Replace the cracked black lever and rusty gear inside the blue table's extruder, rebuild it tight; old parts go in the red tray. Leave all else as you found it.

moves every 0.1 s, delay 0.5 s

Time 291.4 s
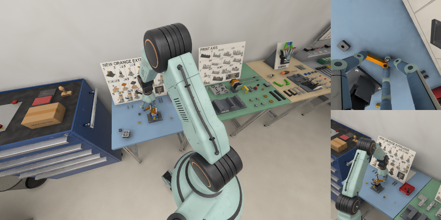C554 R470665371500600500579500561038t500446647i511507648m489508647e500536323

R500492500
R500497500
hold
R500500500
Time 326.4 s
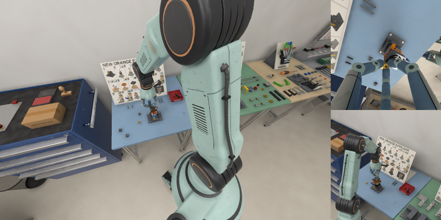C554 R474635352500600500527500404011t500487646i511507646m488507646e512514298

Rt500505498i491496496m508496496
hold
R500500500500504500500m509495496
R500500500500523500500i490495495
R500500500500543500500
R500500500500552500500
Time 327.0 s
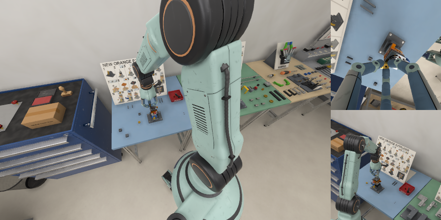C554 R474634352500600500527500404011t500487646i511507646m489507646e512514298

R500500500500553501500
R500500501500553501500
R500500501500553500500
R500500500500554500500i489497495m508494495
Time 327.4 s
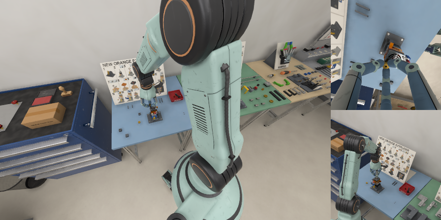C554 R474634352500600500483500401010t500487646i511506646m489507646e512514298

R500500500500554501500
R500500500500553501500
R500500501499553500500
R500500501499554500500
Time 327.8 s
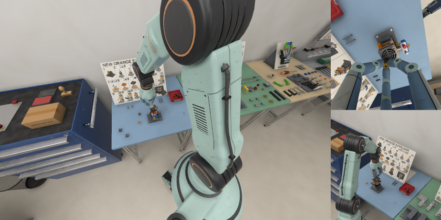C554 R474634352500600500417500444010t500487646i511506646m489508646e512514298

R500500501500554501500
R500500500500554501500
R500500500500554500500
R500500500500553500500
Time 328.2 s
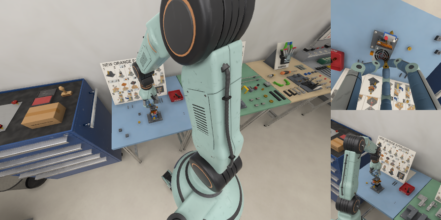C554 R474634352500600500401500512010t500487646i511506646m489507646e512514298

R500500500500553500500
R501500501500553501500
R500500501500554501500
R500500500500554500500
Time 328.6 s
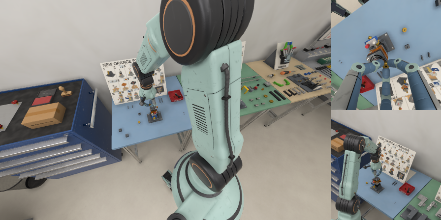C554 R474634352500600500450500587010t500487646i511506646m489507646e512514298

R500500500500554500500i490498495
R500500500500554500500
R501500500500553501500
R500500500500553501500
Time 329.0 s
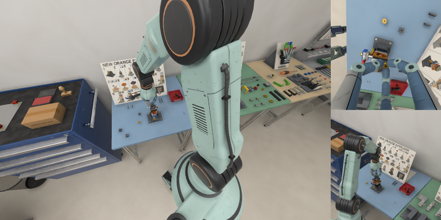C554 R474634352500600500528500596010t500487646i511506646m489507646e512514298

R500500500500554500500
R500500500500554500500
R500500500500554500500
R500500500500554500500
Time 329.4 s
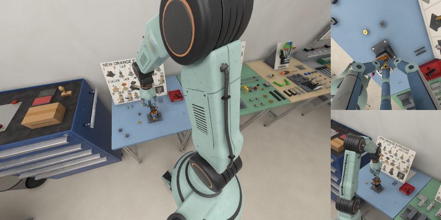C554 R474634352500600500589500546010t500487646i511506646m488507646e513514298

R500500500500550500500
R500500500500531500500
hold
hold
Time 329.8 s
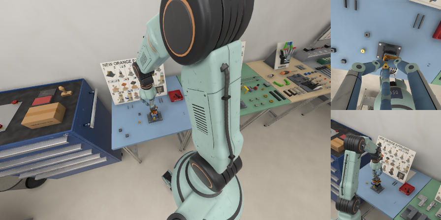C554 R474635352500600500597500476010t500487646i511506646m488507646e512514298

hold
R500500500500500500500t500503499i495499498m505497498
Rt500499500i499500500m501500500
Rt500498500i502501500m498501500
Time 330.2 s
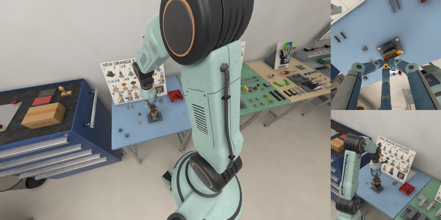C554 R474635352500600500575500434010t500487646i511507646m488507646e512514298

Rt500496500i504502500m496502500
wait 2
Rt500498500i502501500
hold
R500500500500488500500i502501500
R500499500500466500500m499501500
R500499500500450500500
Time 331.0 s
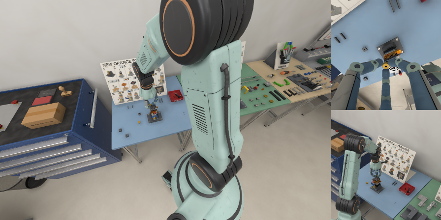C554 R474635352500600500575500434019t500483646i514508646m485509646e512514298

R500499500500445500500t500499500
R500500500500445500500
R500500500500446500500
R500499500500445500500
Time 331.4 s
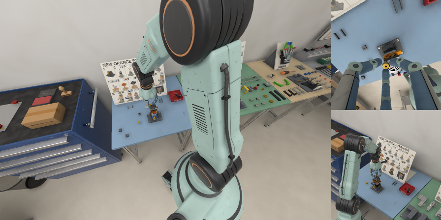C554 R474634352500600500593500462022t500481646i517510646m484509646e512514298

R500499500501445500500
R500500500501445500500
R500500500500445499500
R500500500500445499500
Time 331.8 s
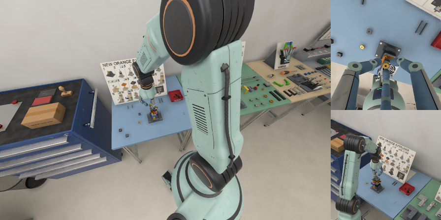C554 R474634352500600500590500543023t500480646i517510646m483510646e513514298

R499500500500446500500
R500500500500446500500
R500500500500446499500
R500500500500445499500
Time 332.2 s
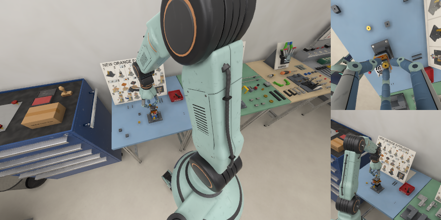C554 R474634352500600500538500592023t500480646i517510646m483510646e513514298

R500500500500445499500
R500500500500445500500
R500500499500445500500
R500500500500445499500
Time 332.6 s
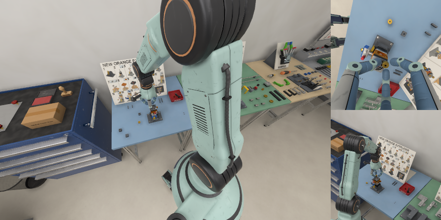C554 R474634352500600500449500586023t500480646i517510646m483510646e513514298

R499500500500445499500
R499500500500445500500
R500500500500445500500
R501500500500445499500
